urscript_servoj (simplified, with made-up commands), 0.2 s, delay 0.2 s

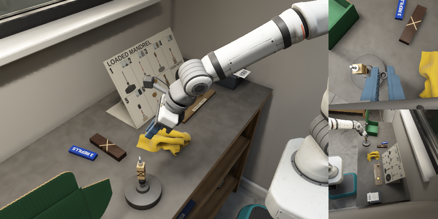R joints -39 11 108 -11 30 -160, 519 339 220, 46 24 -85, 46 -89 -1, 12. Torso joints 465. Camera 190 775 752, 42 -65 -63, -84 -54 0
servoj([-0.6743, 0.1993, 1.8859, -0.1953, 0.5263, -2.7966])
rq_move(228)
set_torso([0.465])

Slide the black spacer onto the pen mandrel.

servoj([-0.7548, 0.2618, 1.8283, -0.1716, 0.4752, -2.8737])
rq_move(255)
